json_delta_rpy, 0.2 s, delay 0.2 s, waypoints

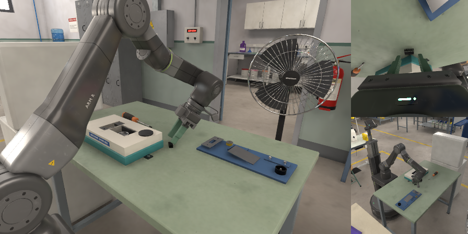R 556 43 37, -46 34 -82, -60 -80 0, 46. Base. Camera 20 -451 371, 70 63 -33, 67 -74 1

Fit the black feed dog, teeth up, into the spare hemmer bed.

{"arm": {"position": {"x": 0.5, "y": 0.9, "z": -16.7}}, "base": {"forward": -0.6, "left": 0.1, "turn_left": 0.0}}
